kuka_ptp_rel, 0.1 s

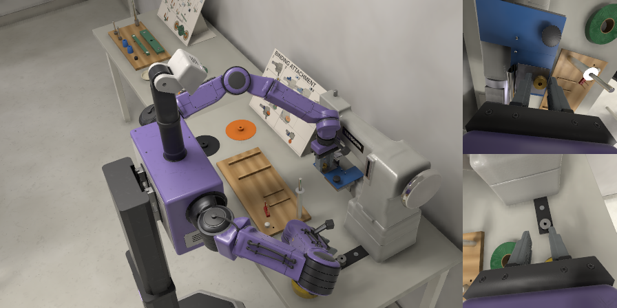R joints 96 60 42 129 -4 64 86, 455 -224 117, 64 3 -77, 4 -100 0, 34. L joints 110 0 42 62 114 74 -63, 591 35 214, 0 0 -100, -100 -9 0, 32. Torso joints 824. Base. Camera -204 -1096 1627, 26 67 -70, 91 -42 -6

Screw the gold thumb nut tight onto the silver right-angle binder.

L: PTP_REL {A1 -0.01, A2 0.00, A3 0.03, A4 -0.01, A5 -0.05, A6 0.02, A7 0.02}
